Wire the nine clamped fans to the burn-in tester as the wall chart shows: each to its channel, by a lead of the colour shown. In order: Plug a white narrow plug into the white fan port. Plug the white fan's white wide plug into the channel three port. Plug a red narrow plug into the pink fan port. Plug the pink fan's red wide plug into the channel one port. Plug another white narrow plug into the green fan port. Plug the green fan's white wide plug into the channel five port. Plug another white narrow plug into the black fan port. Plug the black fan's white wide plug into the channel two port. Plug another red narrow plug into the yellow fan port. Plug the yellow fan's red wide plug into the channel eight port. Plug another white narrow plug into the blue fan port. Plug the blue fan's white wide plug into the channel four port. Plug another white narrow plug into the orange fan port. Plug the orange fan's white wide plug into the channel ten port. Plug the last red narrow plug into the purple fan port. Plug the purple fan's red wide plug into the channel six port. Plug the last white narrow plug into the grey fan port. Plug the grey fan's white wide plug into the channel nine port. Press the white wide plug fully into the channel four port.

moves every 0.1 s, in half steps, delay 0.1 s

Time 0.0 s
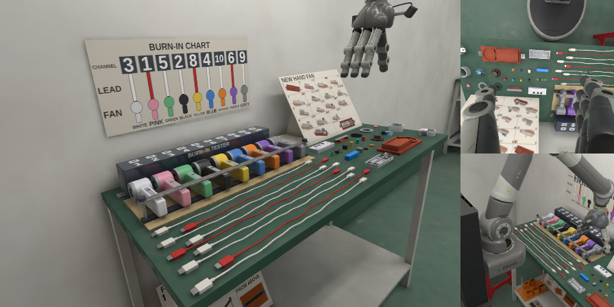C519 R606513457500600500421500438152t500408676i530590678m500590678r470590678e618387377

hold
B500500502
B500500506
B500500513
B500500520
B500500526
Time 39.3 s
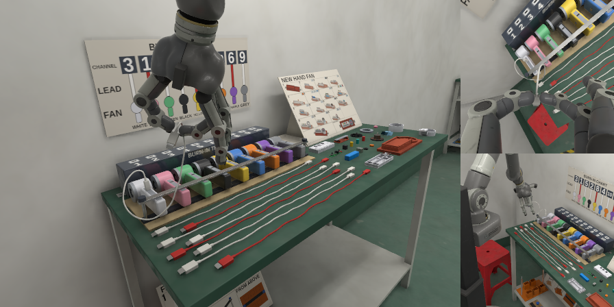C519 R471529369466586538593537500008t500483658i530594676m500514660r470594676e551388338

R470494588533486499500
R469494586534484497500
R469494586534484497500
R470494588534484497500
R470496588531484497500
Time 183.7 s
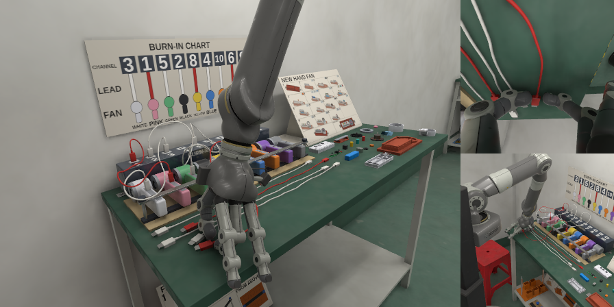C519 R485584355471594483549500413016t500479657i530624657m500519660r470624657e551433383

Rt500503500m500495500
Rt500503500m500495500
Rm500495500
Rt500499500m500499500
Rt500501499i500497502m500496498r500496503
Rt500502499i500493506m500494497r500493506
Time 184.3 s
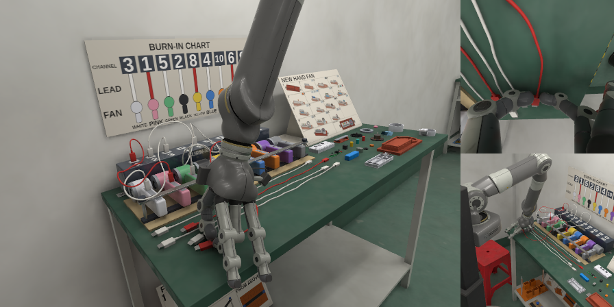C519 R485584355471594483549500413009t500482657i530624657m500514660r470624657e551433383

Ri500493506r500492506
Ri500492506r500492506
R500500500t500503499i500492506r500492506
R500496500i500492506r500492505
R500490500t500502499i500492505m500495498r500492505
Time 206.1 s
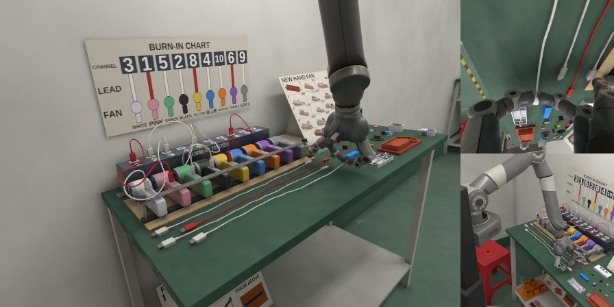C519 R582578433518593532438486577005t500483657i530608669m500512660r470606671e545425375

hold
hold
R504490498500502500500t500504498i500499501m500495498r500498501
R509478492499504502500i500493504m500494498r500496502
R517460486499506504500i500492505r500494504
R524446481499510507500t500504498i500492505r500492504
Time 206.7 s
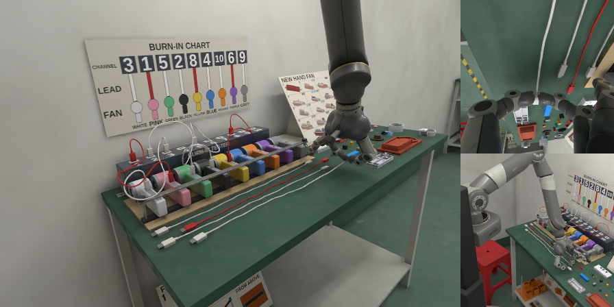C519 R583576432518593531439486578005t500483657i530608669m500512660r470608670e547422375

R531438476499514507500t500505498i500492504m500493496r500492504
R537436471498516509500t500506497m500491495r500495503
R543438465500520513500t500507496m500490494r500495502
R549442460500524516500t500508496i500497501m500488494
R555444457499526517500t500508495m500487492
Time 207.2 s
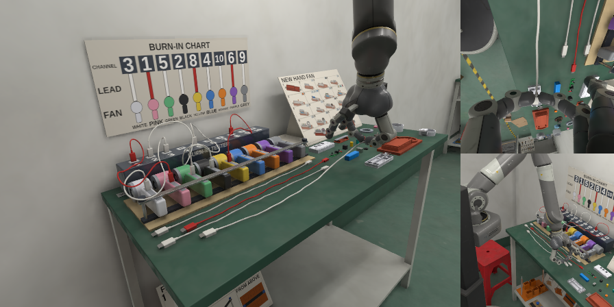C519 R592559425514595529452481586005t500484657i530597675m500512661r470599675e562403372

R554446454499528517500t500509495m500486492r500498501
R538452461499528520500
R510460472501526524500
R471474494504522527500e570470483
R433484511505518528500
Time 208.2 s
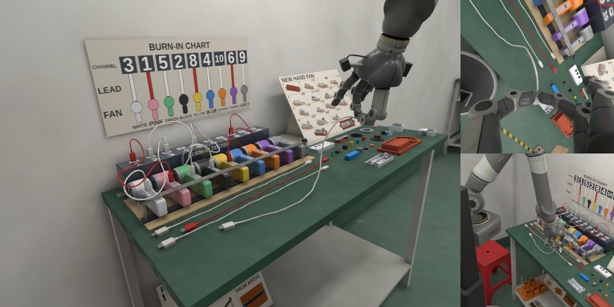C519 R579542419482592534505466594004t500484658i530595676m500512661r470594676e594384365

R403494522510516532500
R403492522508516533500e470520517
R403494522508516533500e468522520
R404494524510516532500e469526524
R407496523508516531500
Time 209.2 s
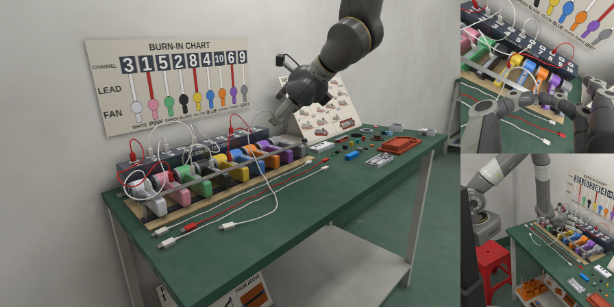C519 R528540432450565558554471579004t500484658i530595676m500512661r470594676e579399377

R447532523508516533500
R451538524507518532500
R457540523507516532500
R462540520507514529500
R469540518506514524500
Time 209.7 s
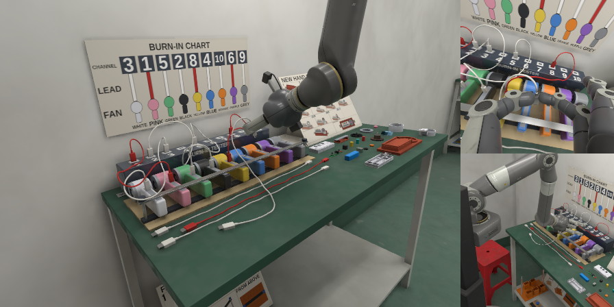C519 R513548439444545570572486567004t500484658i530595676m500512661r470594676e575421391

R477536515506510518500
R485532506502506513500
R495528503
R497524500t500507496i500499501m500490494
R498518499t500504497m500493496r500499500
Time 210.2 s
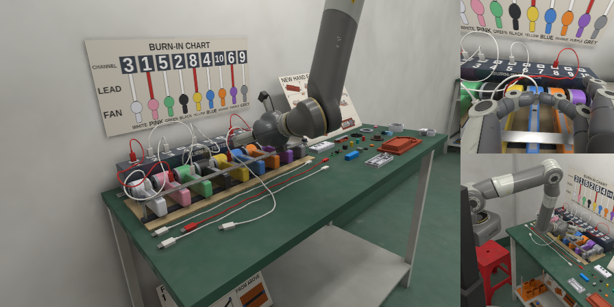C519 R507557443444535576579495561004t500484658i530595676m500512661r470594676e574439398

R501510498
R501504498
Rr500501500
R499500502
hold
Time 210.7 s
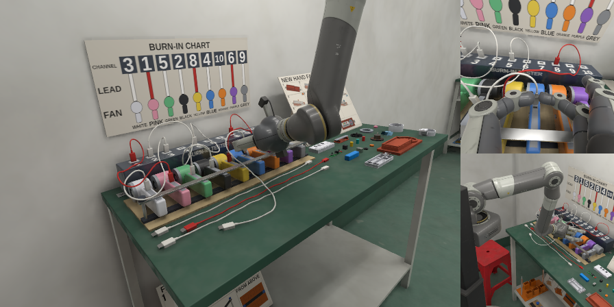C519 R507560442444535575579495561005t500484657i530594677m500512661r470593677e574442399

hold
hold
R501502498502504501500
R501502498502506501500
R501502498500508500500
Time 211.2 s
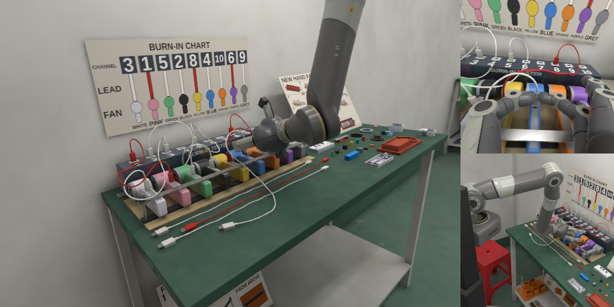C519 R507560442445534577580495559005t500484657i530594677m500512661r470594677e574442399

R501504498500508500500
hold
R500500500500502500500
R500500500
hold
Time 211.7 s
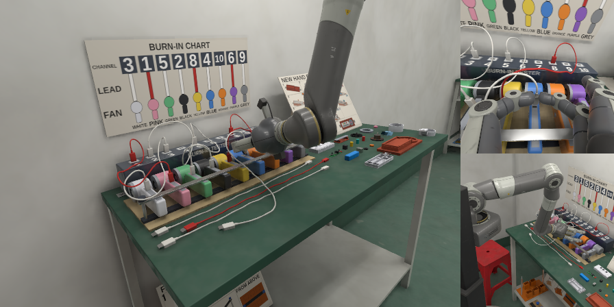C519 R508560442449534579583495556005t500484657i530594677m500512661r470594677e573444399

hold
R500502500
R500506500
R498510499
R498512499
R500510500
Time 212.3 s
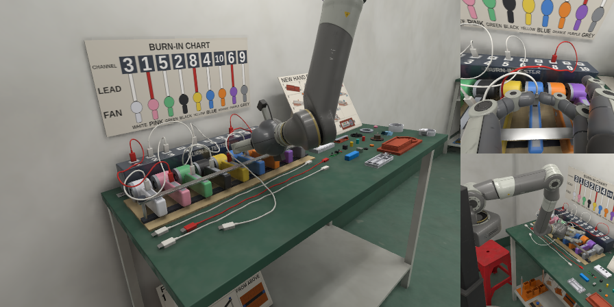C519 R507562442449534579583495556005t500484657i530594677m500512661r470594677e573445399

hold
R501504498t500505497i500501499
Rt500506497m500491496
Rt500507496m500490494
Rt500508496m500488494
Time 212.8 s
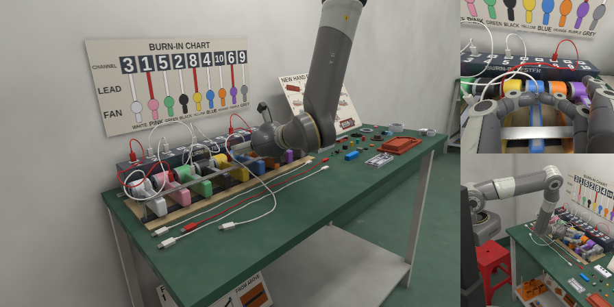C519 R507563442449534579583495556005t500484657i530594676m500512661r470594677e573446399

Rt500509494m500485491
R502502501497500497500t500511494m500483490
R500502503492500494500m500482489e489476491
R500502503483502489500t500510494i500499501m500484491e483456483
R500502503476502485500t500511494m500483490
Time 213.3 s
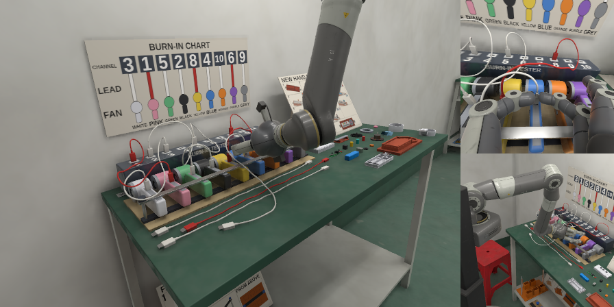C519 R507563442449537578583495556004t500484657i530595676m500512661r470594677e572444398

R500502503473502482500m500482489
R502502501474502481500t500508495m500486492r500499500
R499504502476502482500t500509495m500485491
R499506502479502485500t500508495m500486492
R499512502486500491500t500509495m500485491r500501500
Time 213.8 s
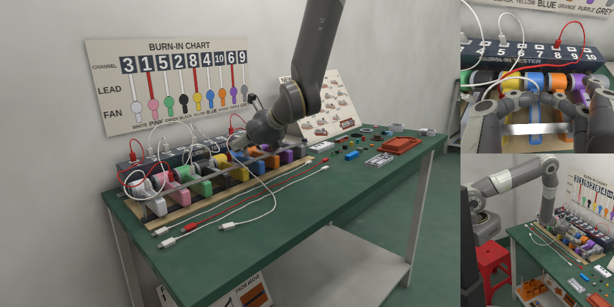C519 R507563443459561568583495556004t500484657i530594677m500512661r470593677e568428392

R498516499t500510494m500483490
R498520499t500511494m500481489
R498520499
Rt500510495
R499514502m500481489
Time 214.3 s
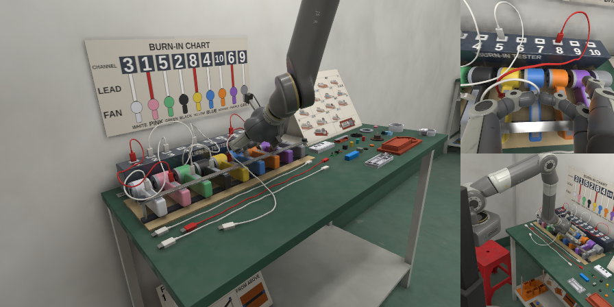C519 R507565443461566564583495556005t500484657i530594677m500513661r470595677e567427391

hold
hold
R499510502
R500508500
R500504500
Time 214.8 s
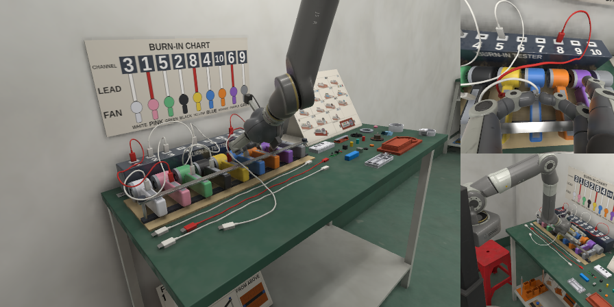C519 R507565443461566564583494556005t500484658i530594677m500512660r470594677e567426391

R500498500
R500496500
R499496502t500510494m500484491
Rt500507496m500489494r500499500
R497496500500500500500t500508495m500488493
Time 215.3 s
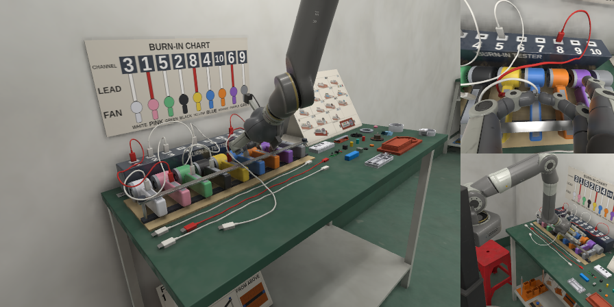C519 R507565443461567564583495556004t500484658i530594677m500512661r470594677e567426390

Rt500507496m500490494
Rt500506496m500490495
Rt500507496m500489494r500501500
Rt500505497m500492496
R500500500t500501499m500499499r500499500
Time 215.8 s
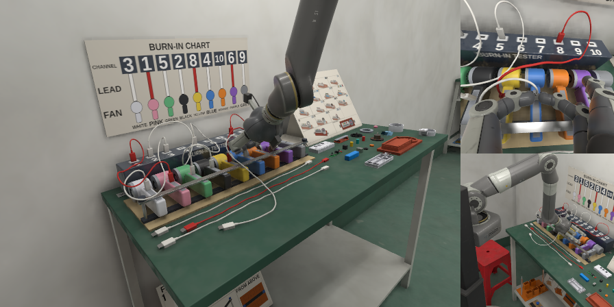C519 R507565443461567564583495556004t500484658i530594677m500512661r470594677e567426390

Rt500499500m500501500r500499500
Rt500497500m500503500
Rt500495500m500504500
Rt500494500i500510495m500507500r500511495
Rt500497500i500517491m500505499r500520489
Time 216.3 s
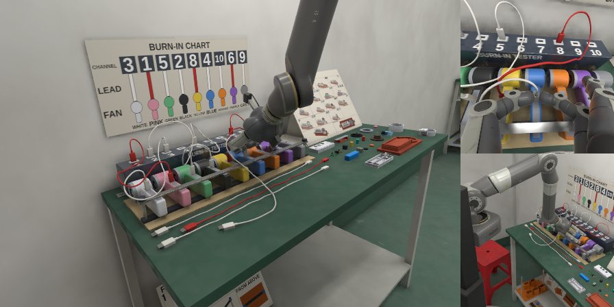C519 R507565443461567564583495556009t500482658i530594677m500514661r470593677e567426390

Ri500521488r500522487
Ri500516489r500518488
R502496494i500513490r500512491
R506490490i500510492r500509493
R510478482
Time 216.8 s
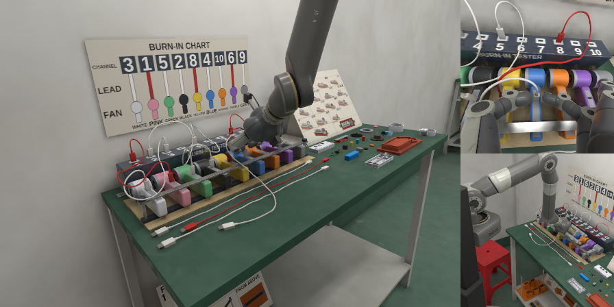C519 R507564442461567564583495556017t500479658i530617663m500519660r470619662e567425390

R515468473t500498500m500502500
R516462459494506500500t500489500i500501499m500511500r500501499
R518460445487512502500t500483502m500517502
R517462430482516503500
R517464420476522503500
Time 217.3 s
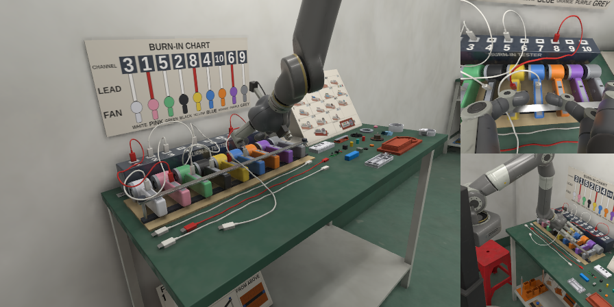C519 R511556433463569562585498552033t500471658i530624657m500528661r470624657e569415385

R512470421473524504500m500503501
R508476428473526504500
R502486439475526505500
R494492448476526506500
R489500457475528508500
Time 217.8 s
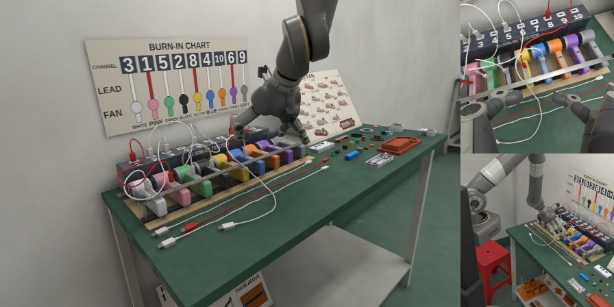C519 R515548412473581552594512531051t500462660i530625657m500536663r470625657e569400374

R486506464477530509500
R483508467478528508500
R483510470478528508500
R483508470479528509500
R486508470479528509500
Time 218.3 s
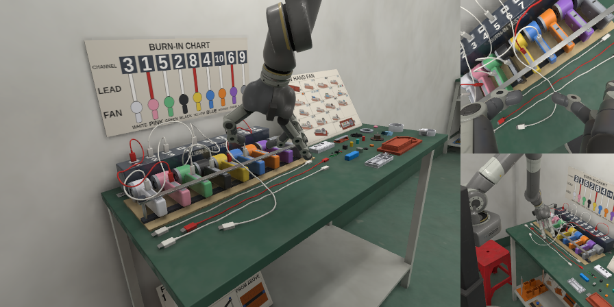C519 R511550402479589540597524500051t500462660i530625657m500536663r470625657e565398369

R485508469478528510500
R485510469478528510500
R486510470478526508500e499504504
R486508470478526508500t500503498m500498497
R485508469478528510500t500512498m500489498
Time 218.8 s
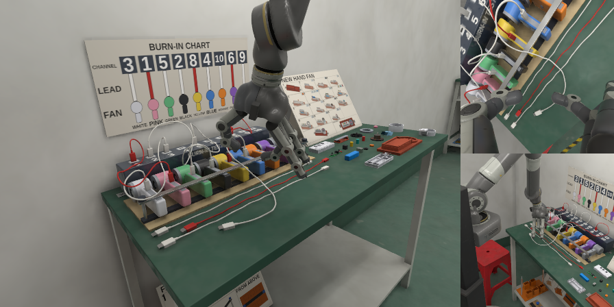C519 R507553393480594527590529468051t500462660i530625657m500536663r470625657e564399369

R485510469478528510500t500513498m500488498
R486510470479528509500t500510499m500489500
R487510468479528509500t500508499
R487512468479528509500t500501499m500499499
R486514470478526508500t500503498i500497502m500495497r500497503
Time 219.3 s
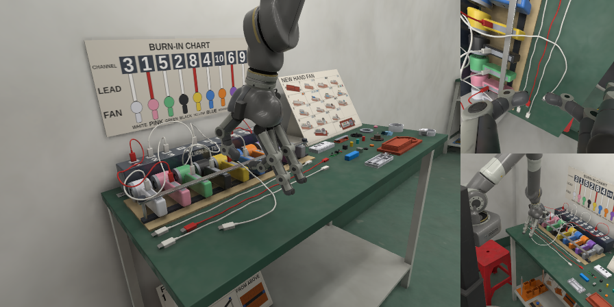C519 R503555384477596514574527439026t500474658i530625657m500523661r470625657e563400370

R486522470477526509500t500502500i500500499m500498500r500500499
R488532471478526508500t500499500i500499500m500497499r500499500
R489542473478524505500t500504498i500496503m500491497r500497502
R489552473475524505500t500500501i500501499m500499500r500503497
R491556477475522505500t500504499i500500501m500496499r500503497
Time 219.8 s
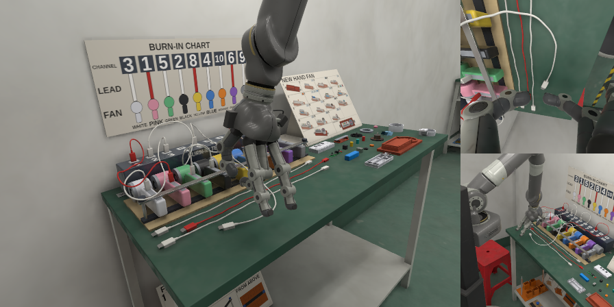C519 R499563375472596500554516417019t500476657i530622658m500519658r470619662e562408376

R491558477478520505500t500500501i500502499m500505502r500509492
R491544482485516503500i500502499m500504502
R493528486489510501500t500499501
R498514493r500504497
hold
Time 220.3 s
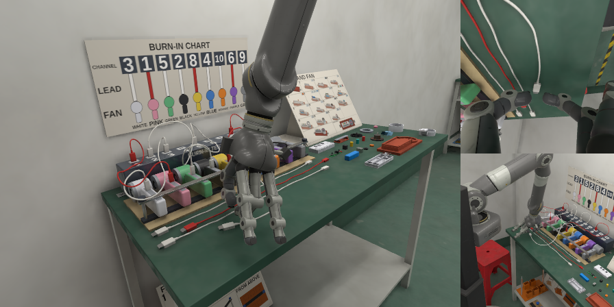C519 R496576369469594488539501408019t500478657i530625657m500520660r470624658e562422386

Rr500500499
R500500500500500500500
hold
Rr500501500
R498502499r500500501
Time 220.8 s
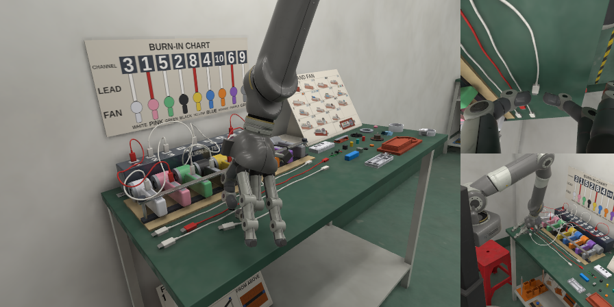C519 R497576369469594487538500408020t500477658i530625657m500520660r470624657e562423386

R500508500r500500501
R500518503
R500526503500498500500
R499526502
R502522501
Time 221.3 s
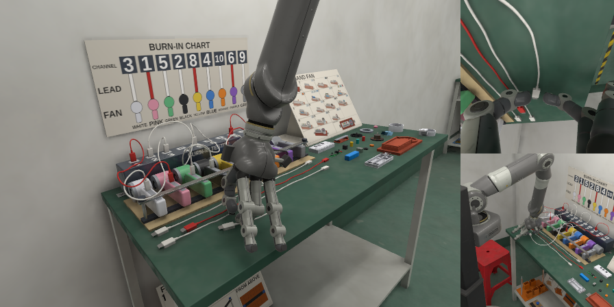C519 R496580370469594487539500408020t500477658i530625657m500520660r470624658e560426386

R502516501
R500512500
R500508500
hold
R500506500
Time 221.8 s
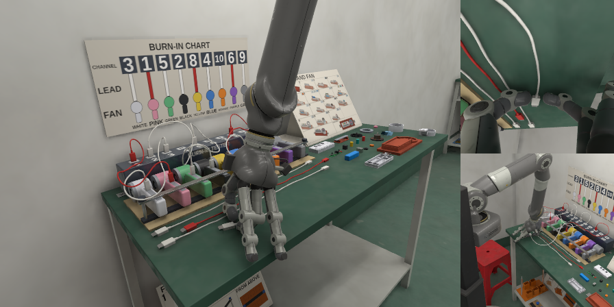C519 R497584370468594487539500408020t500477657i530625657m500520660r470623658e555427384

Rt500502501m500498501
Rt500504501m500496501
hold
Rt500504501m500496501
Rm500496501
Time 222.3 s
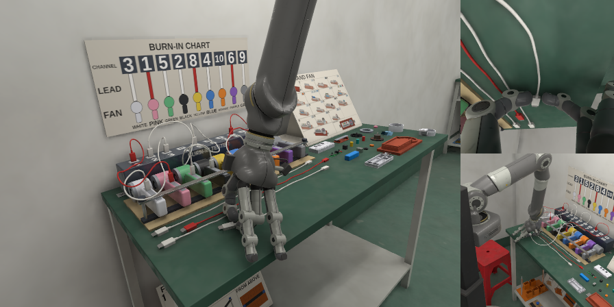C519 R497584370469594487539500408014t500480657i530625657m500518660r470623658e554427383

Rt500503501m500496501
Rm500495500
Rt500499500m500499500
Rt500500499i500497502m500496498r500499501
Rt500502498i500492506m500495497r500494505
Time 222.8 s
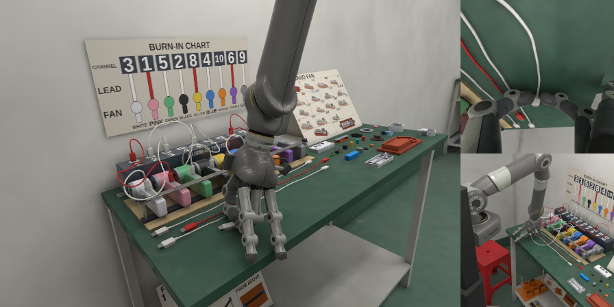C519 R497584370469594487539500408009t500482657i530625657m500515660r470623658e554427383

Rt500502499i500492506r500490508
R502502501t500503499i500492506m500495498
R502498501i500492506r500492506
R502494501r500492505
R499486502i500492505r500492505
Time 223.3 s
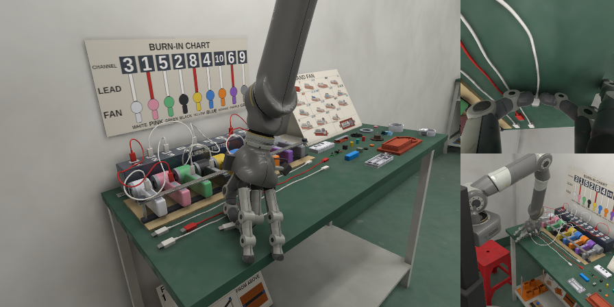C519 R497584370469594487539500408009t500482657i530616663m500514660r470612667e555427384

R499478502i500492505m500494498r500493504
R499474502499500502500i500492505r500492504
R499478502i500492505r500493504
R502486501i500492505m500495498r500493503
R501494498t500502499i500494504m500497498r500497501
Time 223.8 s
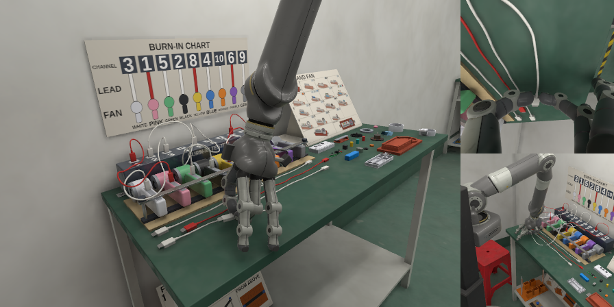C519 R497579370468594487539500408008t500482657i530607670m500514660r470601674e562426388

R500498497i500498502r500503498
Ri500503499r500508496
Ri500505497r500509495
Ri500505497r500507496
R499490502503498500500t500504499i500500499m500494497r500501499
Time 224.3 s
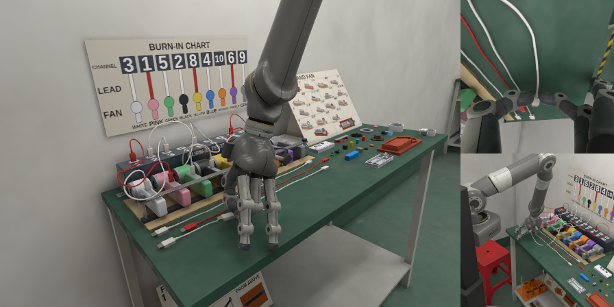C519 R497578370468594486539500408008t500482657i530606671m500514660r470606671e563426388

R497476503507494498500i500495503r500495503
R496452505514486496500i500493504r500492505
R495428509522480495500t500505498i500492504m500493497r500492504e506436465
R494416510525478495500i500493503m500492496r500493503e508424457
R492412509526476494500t500506497i500494503m500490495r500495502e512426452
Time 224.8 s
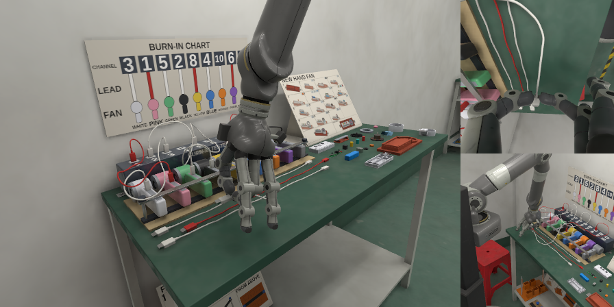C519 R496565372472596495550511414008t500482658i530600674m500514660r470599674e564416383

R491414511526476494500t500507496m500489494e514432452
R492418512526476494500t500508495m500487493r500498501e516440453
R490424518528476492500t500509495m500486492e513448456
R488432521528476492500i500499500
R484442528526476494500
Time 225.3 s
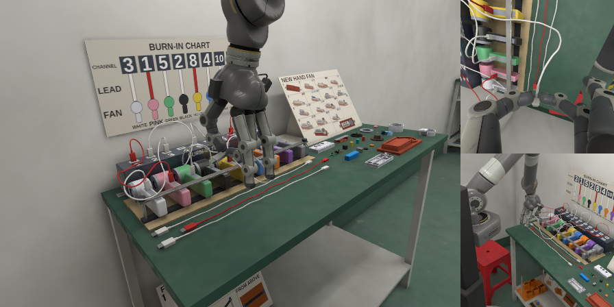C519 R494543376476596514569527433008t500482658i530595676m500513660r470595676e568398370

R483452533528476492500t500510494
R480462536528478492500
R476470540528478492500
R474478546529478493500
R475484552529478493500
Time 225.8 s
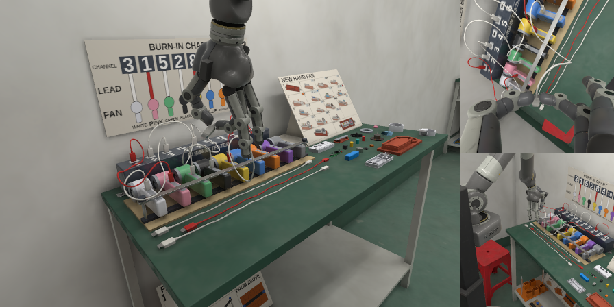C519 R488531387478591534584536459008t500482658i530595676m500513660r470595676e567392362

R475490552529478493500
R472494555531478492500e476518506
R472496555529478490500
R472494555528478492500
R475494555529478493500
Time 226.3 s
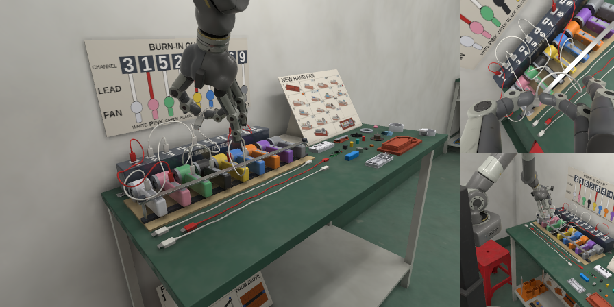C519 R480529402475582552593535489008t500482658i530595676m500514660r470595676e561395362

R476496553529478493500
R473496553529478493500
R473496556529478493500
R475496555529478493500
R475496555529478493500e488530521
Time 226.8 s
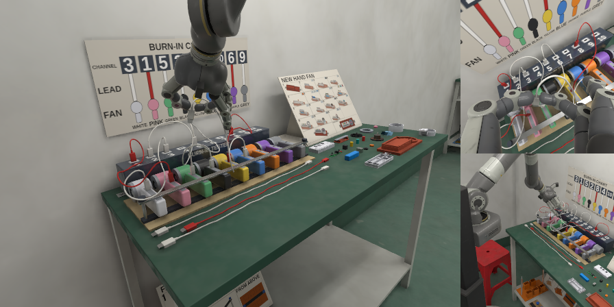C519 R473527418468567567595527518008t500482658i530595676m500513660r470595676e555401364

R475500555526478494500e489534525
R475506555526480494500e489536525
R475514552526480494500
R476522550525480495500
R477528549522482495500
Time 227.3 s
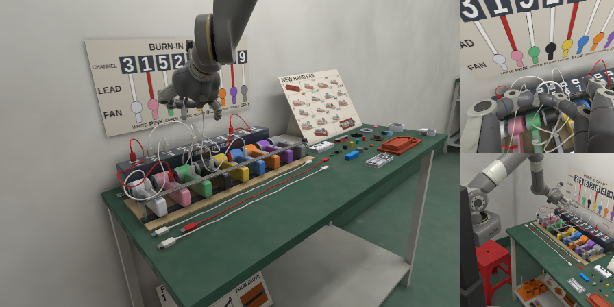C519 R465528433458552575590512542008t500482658i530595676m500513660r470595676e551410370

R478536547521484494500
R478544544521484494500
R477552543519484496500
R479552540517486496500
R482550537514488496500
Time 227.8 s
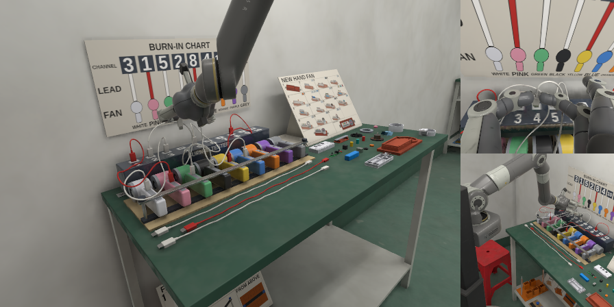C519 R458538446449539577583498556008t500482658i530595676m500514660r470595676e546427377

R487546528513490498500
R493542518508492499500
R498534509503496500500
R502528504t500509495
R501520498t500507496i500499501m500489494r500499501
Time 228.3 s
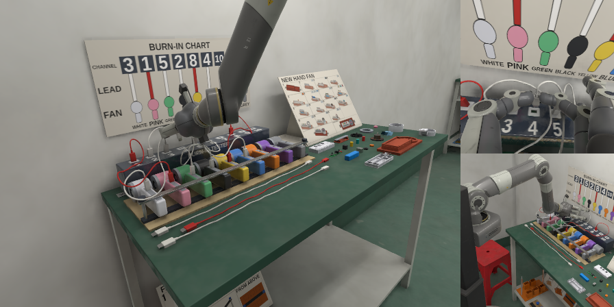C519 R455549452445534576579491561008t500482658i530595676m500513660r470595676e543441380

R501512498t500505497m500492496
R500508500
hold
hold
hold
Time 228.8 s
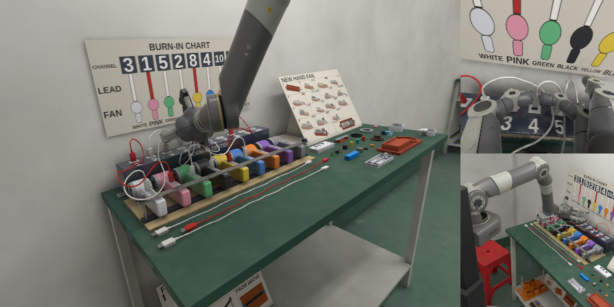C519 R455551451445534576579491561008t500482658i530594677m500513660r470594677e543444381

R500502500
R500504500
R500508500
R500510500
R500512500
R499510502
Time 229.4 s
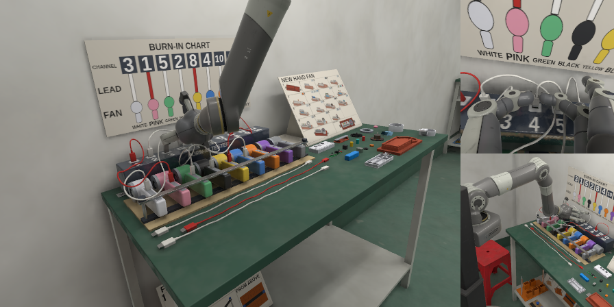C519 R455553451445534576579491561008t500482658i530594677m500513660r470594677e543446381

R500508500
R501506498
Ri500501499
R500504500t500506496m500490495r500501499
Rt500507496m500489494
